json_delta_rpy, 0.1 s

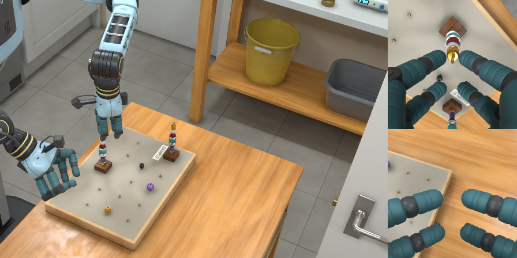R 526 -241 1102, 67 24 -70, 34 -94 0, 14, tips 19 -15 109, 19 15 109, -19 15 109, -19 -15 109. L 467 3 1047, 0 0 -100, -68 74 0, 11, tips 19 14 131, 19 -14 131, -19 -14 131, -19 13 131. Base. Camera 1072 -954 2086, -27 70 -67, 90 42 8

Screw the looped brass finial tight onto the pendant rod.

{"left": {"position": {"x": -3.7, "y": 1.3, "z": 0.2}, "rotation": {"roll": 0.1, "pitch": 0.1, "yaw": 12.2}, "grip": 0.11, "ring": {"ring_x": 0.0, "ring_y": 1.0, "ring_z": 0.1}}}
